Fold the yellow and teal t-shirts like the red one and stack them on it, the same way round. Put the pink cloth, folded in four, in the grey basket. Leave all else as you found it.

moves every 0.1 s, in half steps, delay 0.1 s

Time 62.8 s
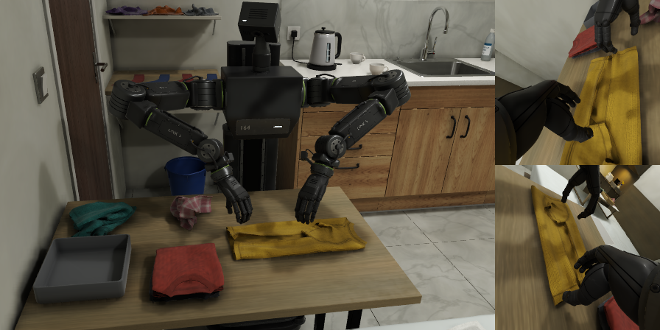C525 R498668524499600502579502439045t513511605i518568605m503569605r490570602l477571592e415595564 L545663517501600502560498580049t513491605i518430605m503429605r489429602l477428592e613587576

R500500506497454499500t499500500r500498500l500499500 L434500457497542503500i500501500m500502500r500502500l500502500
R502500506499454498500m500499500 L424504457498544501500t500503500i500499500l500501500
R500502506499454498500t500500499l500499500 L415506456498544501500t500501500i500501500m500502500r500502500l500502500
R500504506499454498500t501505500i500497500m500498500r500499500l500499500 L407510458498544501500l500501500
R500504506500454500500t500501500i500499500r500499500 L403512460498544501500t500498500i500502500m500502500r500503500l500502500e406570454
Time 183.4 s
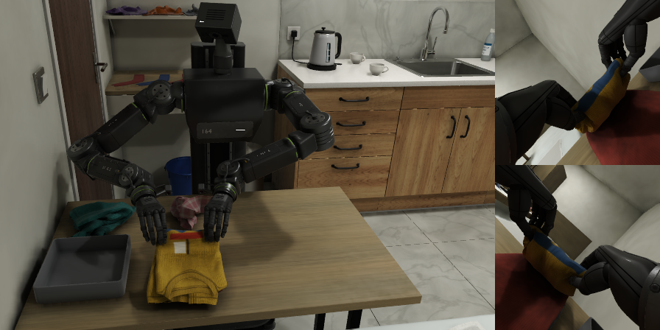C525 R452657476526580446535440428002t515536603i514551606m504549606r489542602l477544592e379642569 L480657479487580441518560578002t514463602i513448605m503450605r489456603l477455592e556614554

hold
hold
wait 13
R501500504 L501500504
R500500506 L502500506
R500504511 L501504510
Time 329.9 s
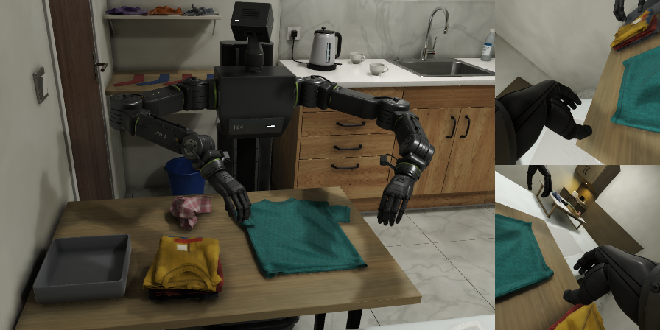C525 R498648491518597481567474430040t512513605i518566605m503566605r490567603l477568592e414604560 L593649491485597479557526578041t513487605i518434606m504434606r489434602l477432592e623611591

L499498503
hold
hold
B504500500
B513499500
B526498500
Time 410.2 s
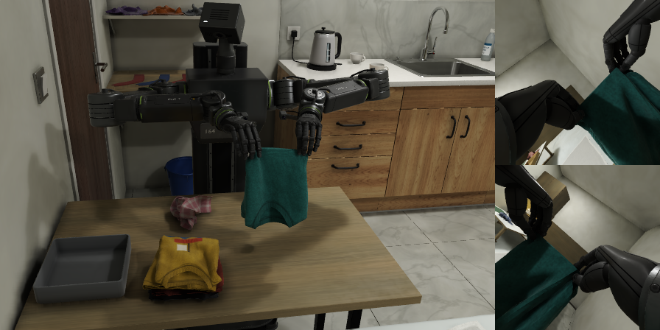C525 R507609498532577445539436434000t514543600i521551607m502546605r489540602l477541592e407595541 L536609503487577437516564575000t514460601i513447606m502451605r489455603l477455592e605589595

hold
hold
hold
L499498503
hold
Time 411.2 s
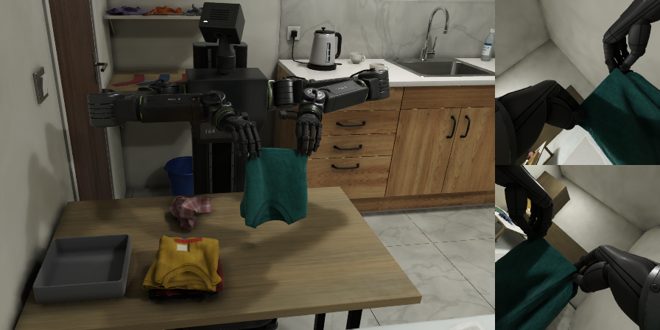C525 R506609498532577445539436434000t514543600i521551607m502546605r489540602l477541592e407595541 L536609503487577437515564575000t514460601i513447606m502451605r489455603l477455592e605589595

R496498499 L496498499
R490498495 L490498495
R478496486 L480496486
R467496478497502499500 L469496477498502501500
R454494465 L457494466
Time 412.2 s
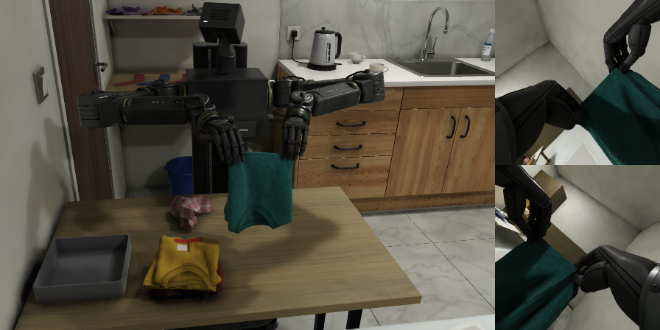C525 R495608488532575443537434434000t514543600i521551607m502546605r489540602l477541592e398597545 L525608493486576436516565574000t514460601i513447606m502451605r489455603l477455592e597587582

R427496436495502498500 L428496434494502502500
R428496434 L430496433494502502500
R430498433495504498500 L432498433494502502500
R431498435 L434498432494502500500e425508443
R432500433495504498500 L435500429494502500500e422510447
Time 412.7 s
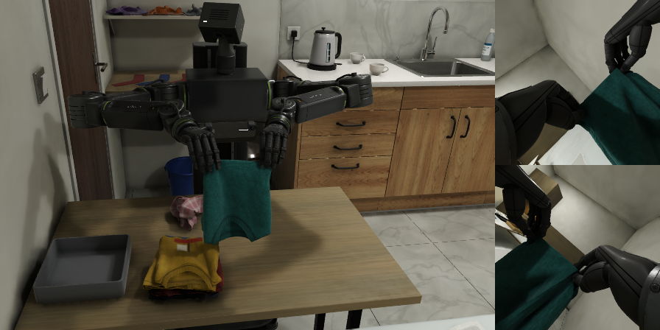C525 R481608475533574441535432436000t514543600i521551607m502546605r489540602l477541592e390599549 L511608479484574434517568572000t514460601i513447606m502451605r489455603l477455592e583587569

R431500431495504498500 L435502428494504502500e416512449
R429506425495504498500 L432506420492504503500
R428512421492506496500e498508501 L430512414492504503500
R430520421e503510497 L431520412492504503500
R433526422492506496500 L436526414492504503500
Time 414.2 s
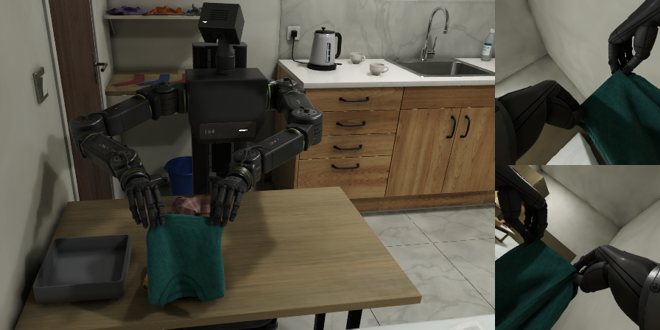C525 R456625444532565431527424441000t514543600i521551607m502546605r489540602l477541592e391616549 L485625446478565427519576562000t514460601i513447606m502451605r489455603l477455592e547610552

L503502503e493500498
hold
hold
R501498504
hold
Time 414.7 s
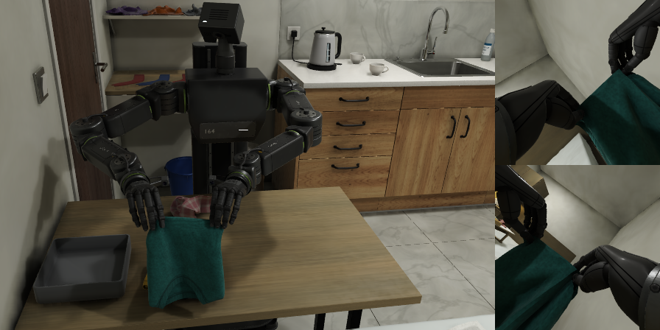C525 R455626444532564431527423442000t514543600i521551607m502546605r489540602l477541592e391618549 L485626446478564427519576562000t514460601i513447606m502451605r489455603l477455592e547610552

hold
hold
hold
hold
hold
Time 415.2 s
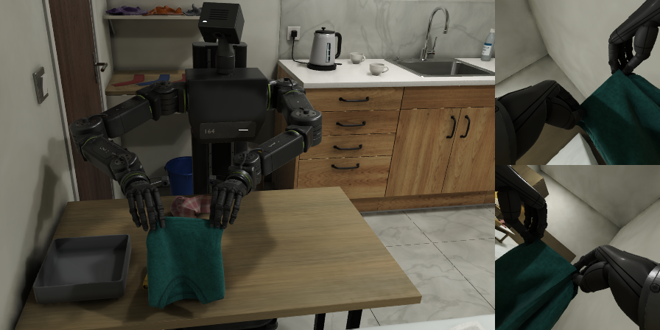C525 R456626445532564431527423442000t514543600i521551607m502546605r489540602l477541592e391618549 L485626446478564427519576562000t514460601i513447606m502451605r489455603l477455592e547610552

hold
hold
hold
hold
hold
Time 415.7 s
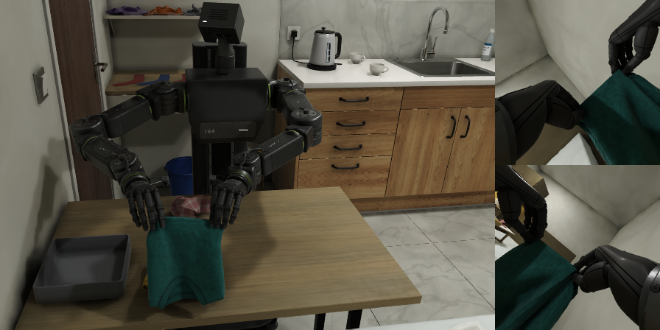C525 R456626445532564431527423442000t514543600i521551607m502546605r489540602l477541592e391618549 L485626446478564427519576562000t514460601i513447606m502451605r489455603l477455592e547610552

hold
hold
hold
hold
hold
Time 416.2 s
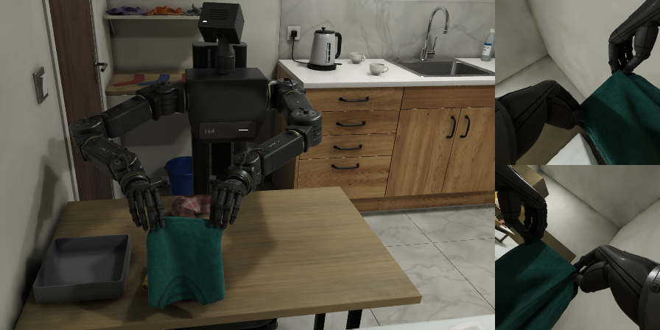C525 R456626445532564430527423442000t514543600i521551607m502546605r489540602l477541592e391618549 L485626446478564427519576562000t514460601i513447606m502451605r489455603l477455592e547610552

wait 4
R500498506 L503498508
R500498511 L502498512
R498498518 L498498520
R496498525 L497498527
R493502534 L495500535
R493506541 L495504542
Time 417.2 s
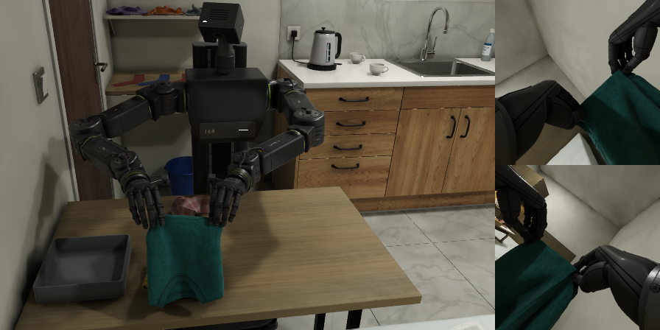C525 R455626447532564430527423442000t514543600i521551607m502546605r489540602l477541592e389618550 L485627449478564427519576562000t514460601i513447606m502451605r489455603l477455592e548610552

R492516545500498500500 L497514546
R495524546 L497524547
R496530548 L498530549502500499500
R499528551503500501500 L499528551e530510508
R498522556505500502500e473504526 L498524556506500498500
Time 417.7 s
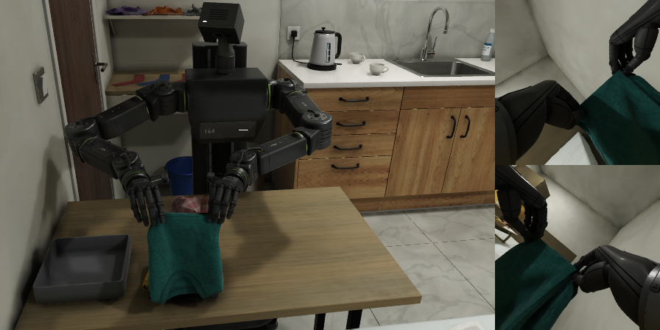C525 R454630455532564431527423442000t514543600i521551607m502546605r489540602l477541592e384622555 L484630457478565427519576562000t514460601i513447606m502451605r489455603l477455592e554612553

R498518560508500504500e469490528 L499518558506500498500
R496516561508500504500 L498516560508500497500
R495518559510500503500 L498518560509500497500
R497522558510500505500 L499522558511500496500
R498524556510498505500 L498524556512500498500
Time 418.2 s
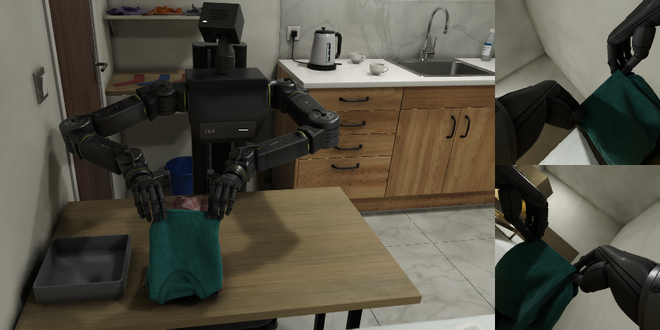C525 R453635466531568434529427438000t514543600i521551607m502546605r489540602l477541592e378622561 L483634468479568430520573565000t514460601i513447606m502451605r489455603l477455592e560612555

R498528554510498505500 L498528554512500498500
R498530554510500505500 L498530554512500498500
R497532552512500504500 L499532551511500496500
R498534549513500506500 L498534549511500496500e510502503
R497536547513500506500 L499536547513500495500
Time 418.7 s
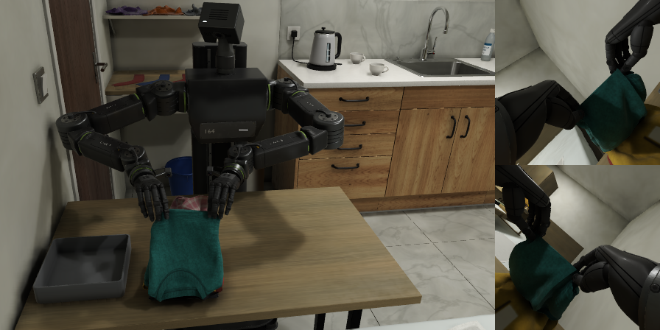C525 R452641476529574439531432433000t514543600i521551607m502546605r489540602l477541592e374621566 L482640479480574435521568571000t514460601i513447606m502451605r489455603l477455592e564613556

R499538545513500506500 L499538545513500495500
R498540543513500506500 L498540543513500495500
R498542543513500506500 L498542543513500495500
R499544540513498506500 L497544541514500497500
R499544540513498506500 L499542539514500497500
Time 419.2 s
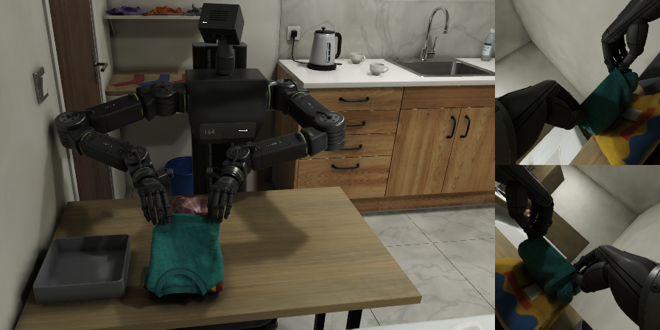C525 R452649485525580445534440428000t514543600i521551607m502546605r489540602l477541592e372621569 L482649487483580442523561576000t514460601i513447606m502451604r489455603l477455592e565614557

R498542537513500506500e494494508 L498542537514500497500e500504500
R499540534513500506500 L499540534513500495500e496504499
R500534530513500506500 L500534530513500495500
R500528523510500505500 L500530523511500496500
R500520517508500504500 L501520516
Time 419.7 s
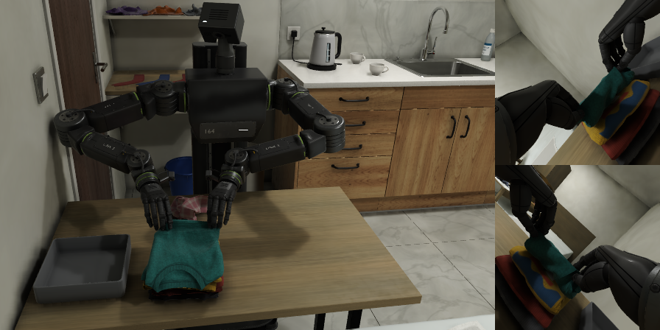C525 R451657491522585452536447423000t514543600i521551607m502546605r489540602l477541592e370620571 L481657494485585449525553581000t514460601i513447606m502451604r489455603l477455592e565616557

R500512513 L500514513506500498500
R501506508
hold
hold
hold
hold
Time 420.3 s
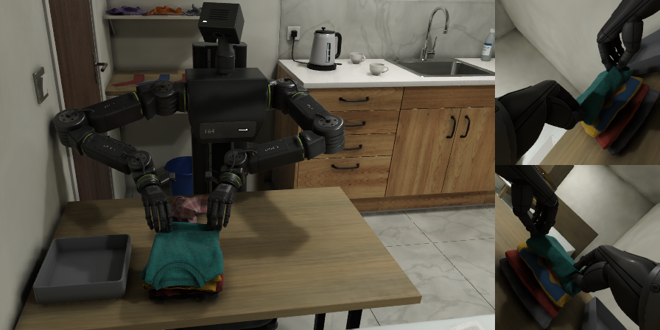C525 R451660493521586454537450422000t513543600i521551607m502546605r489540602l477541592e370621571 L481659495486587452526550583000t514460601i513447606m502451604r489455603l477455592e565617557

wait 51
R502500499 L502500499
R503500497t502513493i496481493m501494497r500502501l500502500 L501500497t501485493i504519493m501505498r500499500l500498500
R503500497t500498500i497492496m501500499r500508501l499506500 L501500496t499499500i503511497m501501500r500496500l500496500
R505498496t499489503i497496498m501502500r500507500l500507500 L501498496t498511503i502502499m501498501r500493500l500494500
R505496496t499481504i498503498m501508500r500514501l500513500 L500496494t496516503i500499499m500495500r500494499l500492500
R505494496t499484504i497499499m501504500r500505500l501506500 L500494494t496512502i501500499m500498500r500497500l500496500
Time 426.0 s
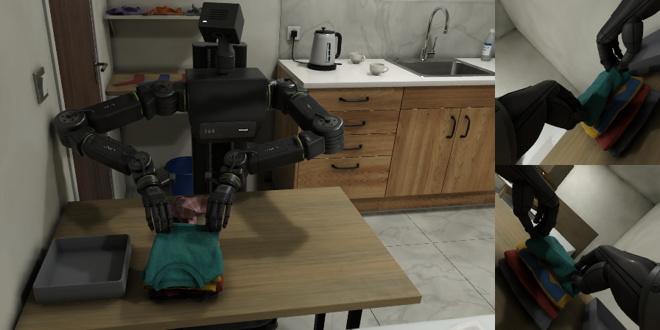C525 R452660492521586454537450422000t513538602i519550606m503547605r489546602l476547592e371621571 L481660494486587452526550583004t515466603i516449605m503450605r489451602l477450592e565617557

R504494494t500484502i498506499m501510500r500508500l500506500 L498494494t498512501i501494500m500494500r500493500l501494500
R504494494t500496500i498503499m500503500r500502499l500503500 L499494496t499503500i501498500m500498500r500496500l500497500
R504494494t500494500i499509499m500509500r500507500l500508500 L499494496t500505500i500493500m500494500r500492500l500493500
R505492496t500499500i499505500m499505501r500503500l500505500 L501494496t501501500i500498500m500498500r500498500l500497500
R505492496t500494500i499510500m500510500r500507500l500508500 L500494494t501506500i500493500m500494500r500494500l500493500
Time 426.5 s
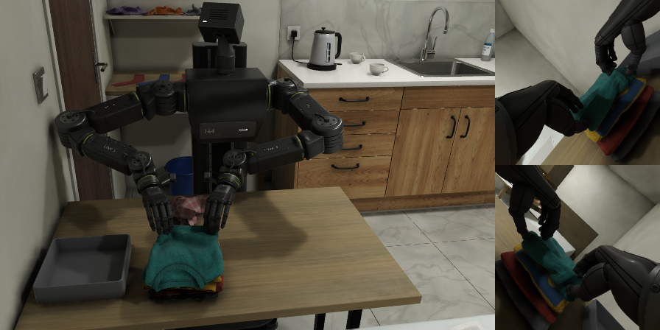C525 R452659491521586454537450422024t513522605i517558604m504557605r489557602l477558592e371621570 L480659493486587452526550583022t512478604i518443605m503443605r489443602l477442592e564617556

R505494496t500497500i500506500m500506500r500504500l500504500 L500494494t500502500i500498500m500498500r500498500l500498500
R505494496t500494500i501506501m500506500r500507500l500507500 L498494494t500507500i500493500m500494500r500493500l500493499
R505494496t500497500i502500501m500501500r500503500l500503500 L499494496t500502500i500498500m500498500r500498500l500498499
R505494496t500494500i501502501m500503500r500506500l500506500 L499494496t500507500i500493500m500493500r500493500l500493500
R504494494t500497500i501500500m500501500r501503500l500502500 L499494496t500502500i500499500m500498500r500499500l500498500
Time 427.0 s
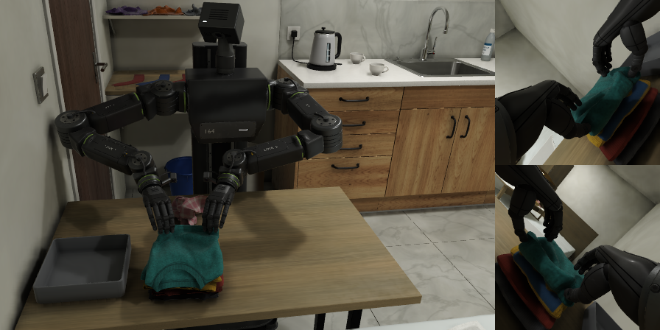C525 R453658490521586454537450422037t512516605i517565605m503565605r489564602l476566592e372621569 L480658491486587452525550583034t513484605i518437605m503437605r489437602l477435591e563616556

R504494494t500494500i500505500m500505500r501506500l500506500 L499494496t500507500i500494500m500493500r500494500l500494500
R504494494t500498500i500502500m500501500r500502500l500501500 L501494496t500502500i500499500m500499500r500498500l500499500
R505494496t500494500i500506500m500506500r500506500l501504500 L501494496t500507500i500493500m500494500r500493500l500494500
R505494496t500495500m500504500 L501494496m500495500
Rl501502500
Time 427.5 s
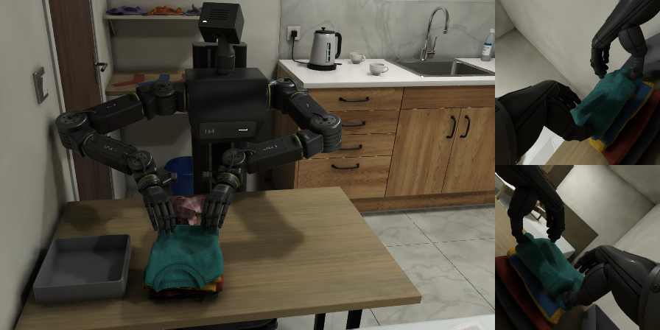C525 R453657488521586454537450422049t512509605i518570606m503570605r490571602l477572592e373621568 L480657490486587452526550583048t512491605i518431605m503431605r489430602l477428592e562616556

R502496499l500502500 Ll500499500
L500498500l500499500
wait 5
R503498503 L503498503
hold
hold
hold
L503498501
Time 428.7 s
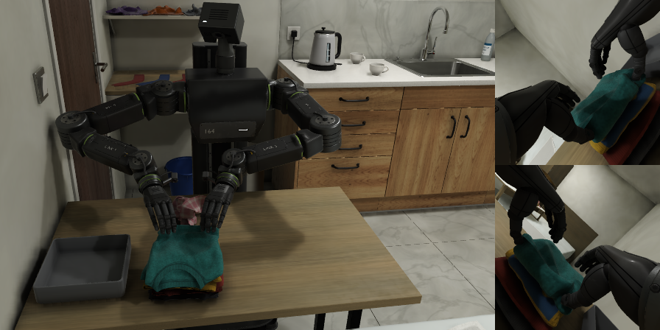C525 R454657488521586454537450422054t512506605i518572606m503572605r490573602l477574592e373621567 L480657490486587452526550583054t512494605i518428605m503427605r489427602l477425592e562615556

hold
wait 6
B494501500
B482502499
B471503498
L500492513498500501500 B470502498
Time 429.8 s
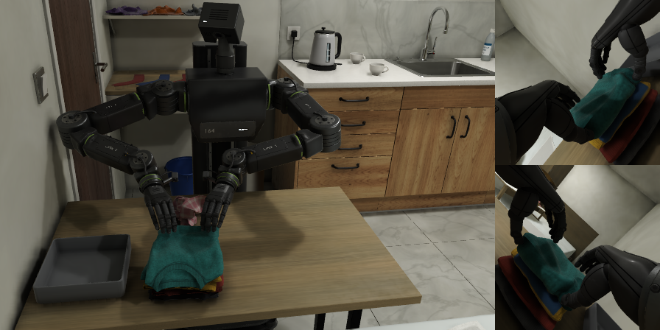C525 R453658492521587455537450421054t512506605i518572606m503572605r490573602l477574592e373621571 L479658493486587453526549583054t512494605i518428605m503427605r489427602l477425592e562615559

B481501498
B488503499
B483510500
B470517501
B461521500
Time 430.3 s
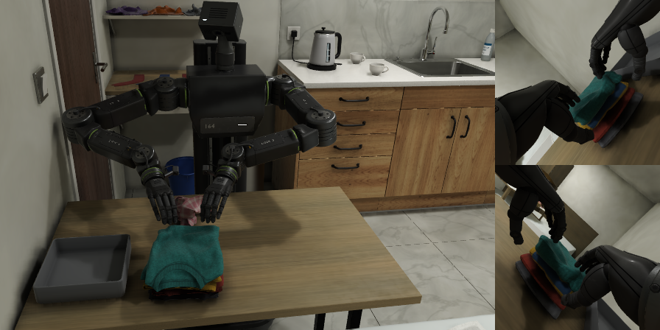C525 R454659502521587455536450421054t512506605i518572606m503572605r490573602l477574592e373621582 L479659504486587453526549583054t512494605i518428605m503427605r489427602l477425592e562616570

R505484520498500501500 B460520500
R499496504 B468516500
B483509500
hold
hold
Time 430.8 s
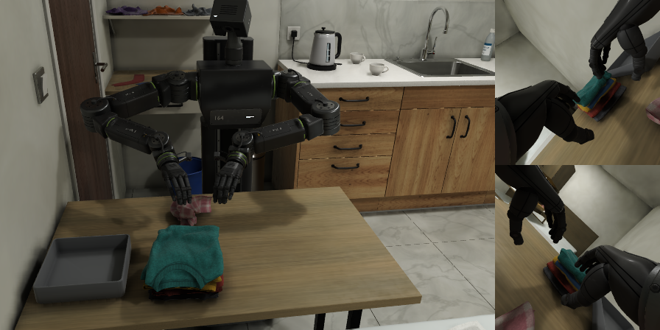C525 R460656522521586454536450422054t512506605i518572606m503572605r490573602l477574592e379621601 L486656524485586452526550582054t512494605i518428605m503427605r489427602l477425592e568616588

hold
hold
hold
hold
hold
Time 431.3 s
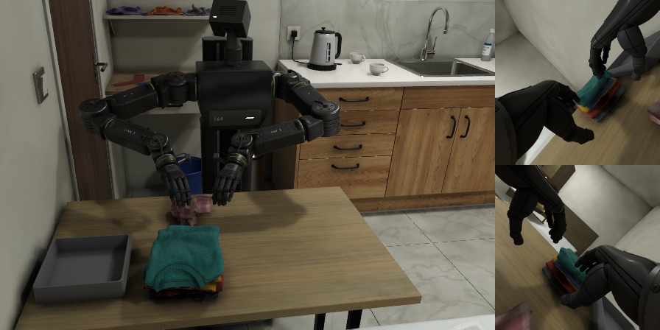C525 R460657521521586454536450422054t512506605i518572606m503572605r490573602l477574592e379621600 L485656522485586452526550583054t512494605i518428605m503427605r489427602l477425592e568616588

hold
hold
R501498504
hold
hold
R503496503l500501500 L506496504500502500500
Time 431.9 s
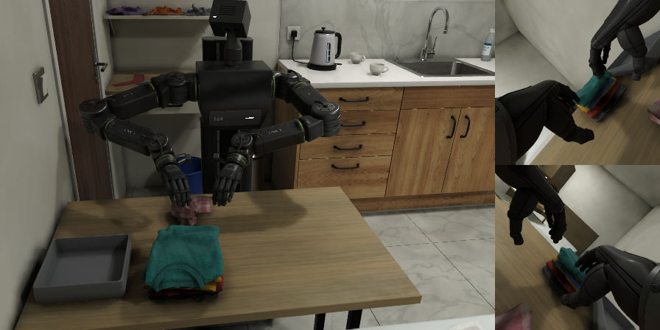C525 R459657521521587455536450421054t512506605i518572606m503572605r490573602l477574592e379621600 L485657522485587452526550583054t512494605i518428605m503427605r489427602l477425592e568616588

R504490505503500501500r500499500l500499500 L511492507t500499500i500501500l500501500
R506482511505498502500t501505500i500498500m500499500 L523484511502506499500m500501500l500499500
R510476516506496504500t500502500m500498500r500498500 L533478516504510499500t500498500m500502500r500501500l500502500
R512470523508496506500t500505500i500498500r500498500l500500499 L546470524506514498500t500495500i500502500
R516464528511494507500t501512499i500493500m500495500r500496500l499499499 L556466533508518497500t500498500m500502500r500502500
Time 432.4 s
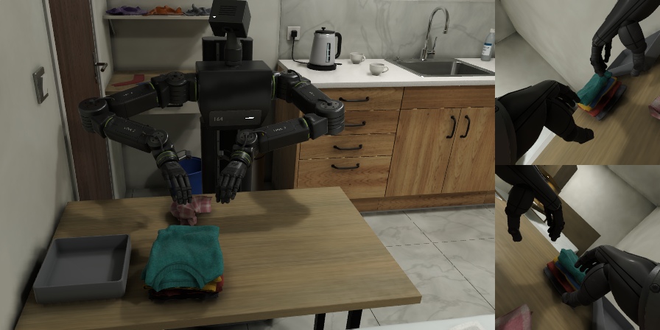C525 R460655522521588457538452421050t513509605i518571605m503571605r490572602l478571593e379619600 L488655524484587454529549582052t513493605i518428605m503428605r489428602l477426592e572614589

R519464536515494507500t500501500i500499500m500499500r500497500l499500499e499484496 L561464542509522497500t500496500i500503500r500502500l500501500e576448535
R521466541516492509500t500508499i500494500m500496500r500496500l499499499e500476494 L566464549511526496500t501491499i500506500m500504500r500503500l500502500
R523474547518492509500t499497500i500499500l499500499e503472490 L561472555511528496500t500498500i500501500m500501500
R524480551518492511500t499500500i500497500l499506498e506474487 L557480561513528494500t500494500i500504500m500503500r500503500l500502500
R526490557521492512500t500498500m500498500r500498500l500498499 L553490566512530492500t499503500i500499500m500501500
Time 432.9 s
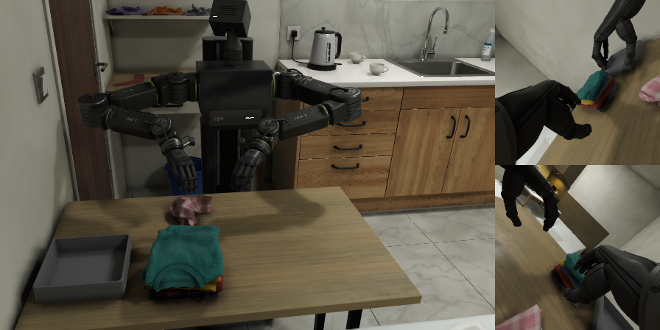C525 R464649529518593467544462418039t513515604i518565606m503567605r490567602l478566594e379615599 L500649532480590462543543579041t513486604i518433605m503431605r489431602l477429592e586605596

R527498560522492514500t500501500i500498500m500497500r500497500l499507498 L549494574514534491500t500502500i500501500m500502500r500502500l500502500
R530508568522492514500t500503500i500498500m500499500l499500498 L545500582513536489500t500503500
R529514572522494514500t501510499i500495499m500498500r500497500l499499498 L541504587513536489500t500500501i500501500m500502500r500502500
R529518572524494513500t500501500i500498500l500503498 L534506592513536489500t500495500i500502500m500501500l500501500
R526522569524494513500t501507499i500495499m500497499r500497500l500499499 L524508593513536489500t500498500m500502500r500502500e521432541
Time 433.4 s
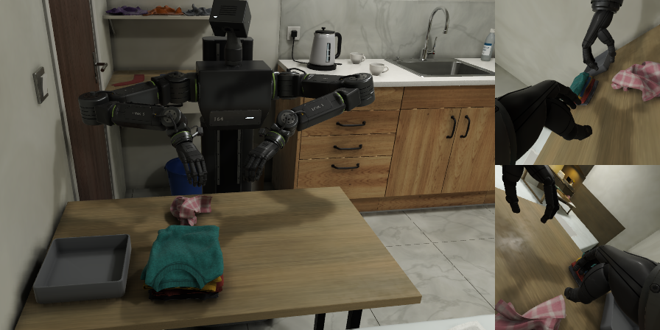C525 R469650542511598481550478416031t513519604i518561605m503564605r490563602l477565592e381613596 L509648547479594474563533571041t513487605i518434605m503434605r489434602l477432592e597595606

R524526562522494514500t500498500i500499500m500498500l500500499 L513510591515536488500t500495499i500503500m500502500l500502500e504426530
R518532553521494512500t500502500i500499500m500499500l500494500 L501514587514536487500t500500499i500502500m500502500r500502500e487424517
R514536542517496511500t500506499i500497500m500498500 L489522578514534487500i500501500l500502500e473432503
R509542533513498508500t500498500i500501500m500501500r500499500 L480528570512532485500t500501500e463442490
R506542523511498507500t500502500i500498500m500498500 L475530557510528486500m500501500r500501500l500501500
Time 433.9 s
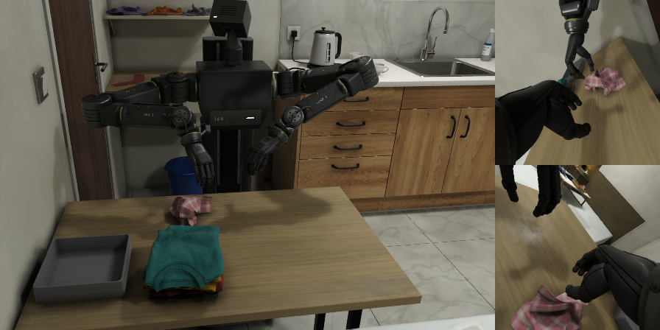C525 R473656553503600495554494416024t513523604i518558605m503561605r490561602l477562592e384613593 L510651564482597487580522556035t513484604i518437605m503436605r489436602l477434592e599583611

R504538518508500506500t499496501i500502500 L474528547507522489500
R504528511506500504500 L478522535506516492500
R503520508i500501500 L485516524504510494500
R502512506 L490508514
Rt500499500
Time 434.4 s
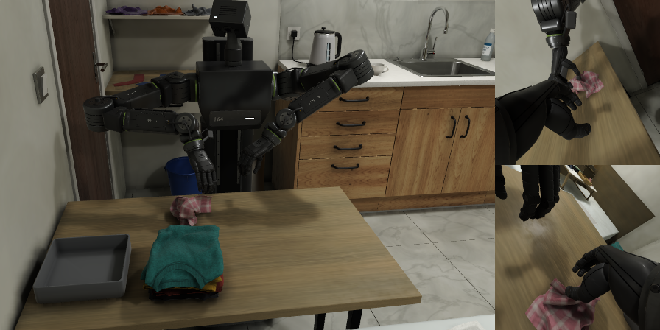C525 R473662556500600500554500416028t512520604i518560605m504560605r490560602l477562592e386616591 L506656572487599493588514546035t513484604i518437605m503437605r489437602l477435592e593578608

hold
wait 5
L499500503
hold
hold
hold
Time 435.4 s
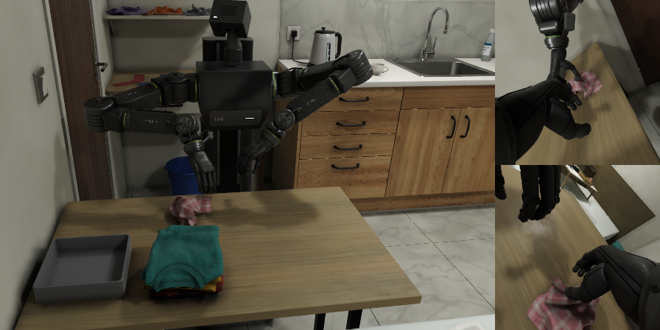C525 R473663556500600500554500416028t512519604i518560605m504560605r490560602l477562592e386616591 L506656572488599494588514545035t513484604i518437605m503437605r489437602l477435592e592578607

R501502502
R501504502t500501500
R501512502500502500500t501500500
R501518504500504500500i500501500
R501526504i500499500
R502534506500506500500i500501500m500501500r500499500l500499500
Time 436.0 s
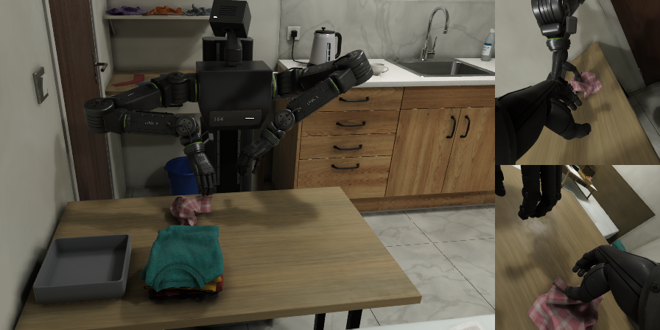C525 R473665556500600500553500415028t513519604i518560605m504560605r490560602l477562592e386617591 L506656572488599494588514545035t513484604i518437605m503437605r489437602l477435592e592578607

R502538506500506500500t500505499i500498500m500499500
R500540506500508500500t499501500i500499500
R500536506t500504499m500499500
R499530504500506500500t500498500
R501522504e505504496
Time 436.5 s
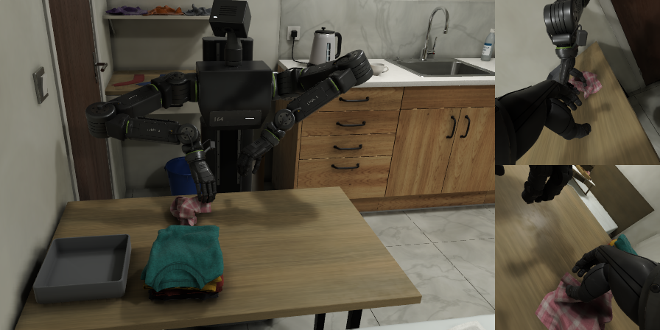C525 R474672557500600500550500413025t513522604i518559605m504559605r490559602l477561592e387621591 L506656572488599494588514545035t513484604i518437605m503437605r489437602l477435592e592578607

R501514504e505500496
hold
hold
R501500502
Rt500501500i500498500m500498500r500497500l500498500
Rt500503500i500499500m500499500l500497500
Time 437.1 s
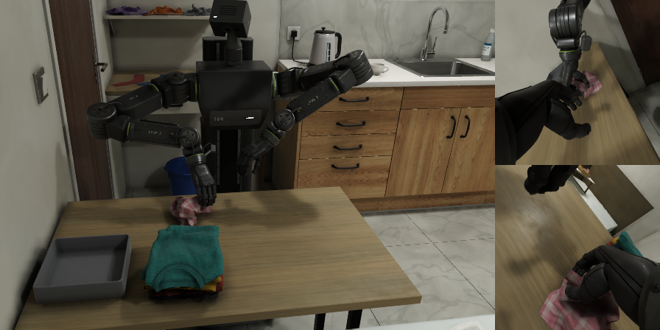C525 R474675557500600500549500413027t513520604i518558605m504559605r490559602l477561592e388621590 L506656572488599494588514545035t513484604i518437605m503437605r489437602l477435592e592578607

Rt501513497i500494498m500497499
Rt500500501i500501500m500501500
Rt500508498i500495499m500497499r500496500l500496500
Rt499495502i500502502m500499501r499500500l500500499
Rt500503499i500499500m500499500r500497500l500497500
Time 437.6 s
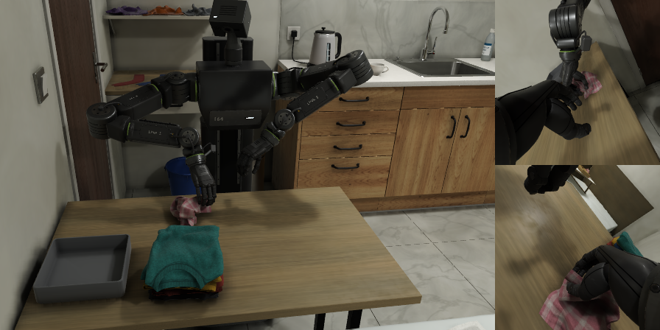C525 R474675557500600500549500413016t513527603i518555604m504557604r490555602l477557592e388621590 L506656572488599494588514545035t513484604i518437605m503437605r489437602l477435592e592578607

Rt501512497i500495499m500497500r500499500l500499500
Rt500498500i500499500m500499500r500499500l500499500
Rt500505499i500496500m500498500
Rt499494502i500501501r500498500l500498500
Rt500498501m500500501r500496500l500496500
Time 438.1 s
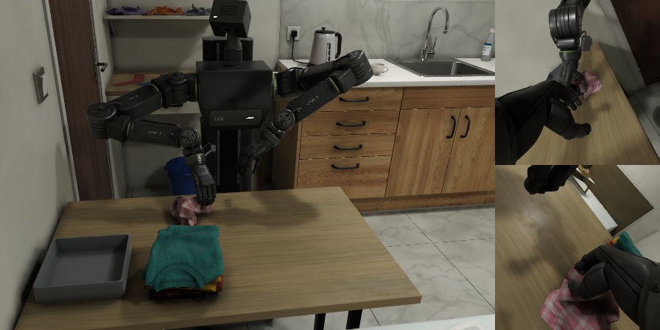C525 R474675557500600500549500413011t513530603i518552605m504554605r489554602l477555591e388621590 L506656572488599494588514545035t513484604i518437605m503437605r489437602l477435592e592578607

Rt501509497i500495498m500497499r500495500l500495500
Rt500498501i499500500m500499500r500499500l500499500
Rt501507498i500495499m500498499r500498500l500498500
Rt499494502i500502501m500499501r500502500l500502500
Rt500501500i500499500m500499500r500498500l500498500
Rt500507498i500497499m500498499r500498500l500498500
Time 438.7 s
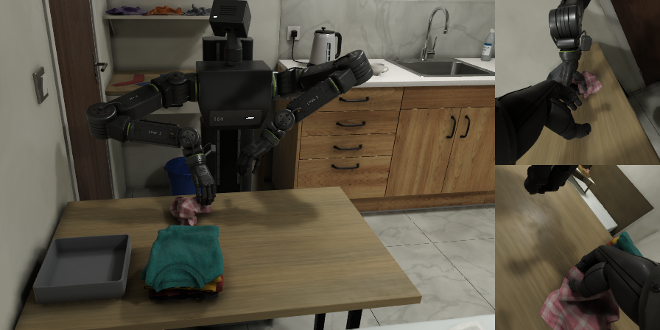C525 R474675557500600500549500413006t513533603i518549604m504552605r489550602l477551592e388621590 L506656572488599494588514545035t513484604i518437605m503437605r489437602l477435592e592578607

Rt502515494i500493497m500496498r500497500l500497500
Rt503521490i499489496m500494498
Rt499493503i500501502m500498502r500501500l500501500
Rt500499501i500499500m500502501r500499500l500499500
Rt502509496i500493497m500498499r500498500l500498500
